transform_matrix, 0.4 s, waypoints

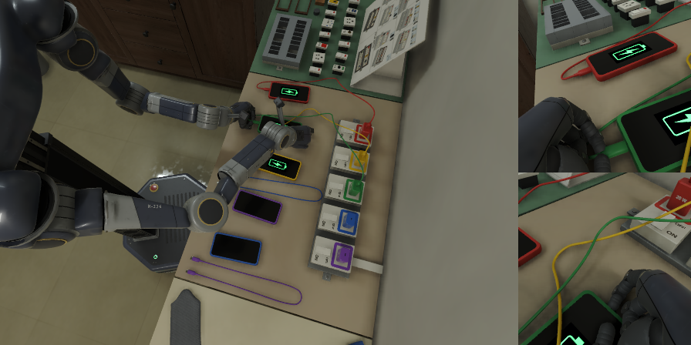R 631 97 1, -13 43 -89, 99 -2 -15, 4, tips 20 42 99, 18 78 108, 6 45 64, -10 43 57, -22 42 52. L 495 169 -6, 38 -18 -91, -41 -91 0, 0, tips 17 -42 103, 19 -54 104, 7 -45 62, -10 -43 56, -22 -42 51. Base. Camera 467 -386 920, 2 36 -93, 99 -15 -4
right matrix: 0.080 0.988 -0.129 0.631 0.904 -0.018 0.427 0.097 0.420 -0.151 -0.895 0.001; gripper: 0.004; thumb: 0.020 0.042 0.099; index: 0.018 0.078 0.108; middle: 0.006 0.045 0.064; ring: -0.010 0.043 0.057; little: -0.022 0.042 0.052
left matrix: 0.830 -0.413 0.376 0.495 -0.374 -0.911 -0.175 0.169 0.415 0.005 -0.910 -0.006; gripper: 0.000; thumb: 0.017 -0.042 0.103; index: 0.019 -0.054 0.104; middle: 0.007 -0.045 0.062; ring: -0.010 -0.043 0.056; little: -0.022 -0.042 0.051
base: 0.000 0.000 0.000

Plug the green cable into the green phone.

right matrix: 0.055 0.985 -0.162 0.616 0.906 0.019 0.423 0.108 0.420 -0.170 -0.891 -0.010; gripper: 0.000; thumb: 0.018 0.040 0.102; index: 0.020 0.052 0.098; middle: 0.006 0.045 0.063; ring: -0.010 0.043 0.056
left matrix: 0.833 -0.404 0.379 0.503 -0.361 -0.915 -0.183 0.161 0.420 0.016 -0.907 -0.011; thumb: 0.022 -0.061 0.089; index: 0.023 -0.035 0.093; middle: 0.007 -0.045 0.063; ring: -0.010 -0.043 0.055; little: -0.021 -0.042 0.051
